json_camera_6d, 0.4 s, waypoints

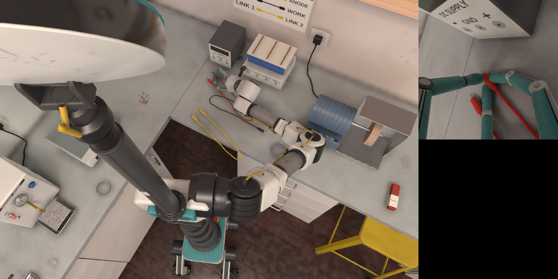R 39 -319 1613, -47 -38 80, 41 71 57, 11, tips 0 -15 199, 10 3 204, -10 3 204. Base. Camera 2282, -8 -38 -92
{"arm": {"position": [0.039, -0.319, 1.613], "rotation": [0.784, -0.594, 0.179, 0.409, 0.712, 0.572], "gripper": 0.011, "thumb": [0.000, -0.015, 0.199], "index": [0.010, 0.003, 0.204], "middle": [-0.010, 0.003, 0.204]}, "base": [0.000, 0.000, 0.000]}

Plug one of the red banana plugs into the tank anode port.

{"arm": {"position": [0.039, -0.318, 1.615], "rotation": [0.785, -0.594, 0.180, 0.409, 0.713, 0.570], "gripper": 0.010, "thumb": [0.000, -0.016, 0.200], "index": [-0.009, 0.003, 0.197], "middle": [0.008, 0.004, 0.196]}, "base": [0.000, 0.000, 0.000]}
